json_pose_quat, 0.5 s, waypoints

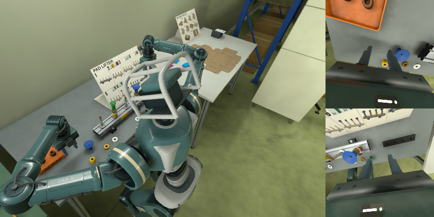R 407 -369 1041, 0 0 -100, 0 -100 0, 46. L 402 253 905, 1 0 -100, 0 -100 0, 44. Base. Camera -217 431 1734, 37 -60 -71, -81 -58 7
{"right": {"position": [0.407, -0.369, 1.041], "rotation": [0.000, -1.000, -0.002, -0.001], "gripper": 0.046}, "left": {"position": [0.402, 0.253, 0.905], "rotation": [0.000, 1.000, -0.001, 0.003], "gripper": 0.044}, "base": [0.000, 0.000, 0.000]}

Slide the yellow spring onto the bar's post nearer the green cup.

{"left": {"position": [0.319, 0.211, 0.887], "rotation": [0.001, 1.000, 0.000, 0.000]}}
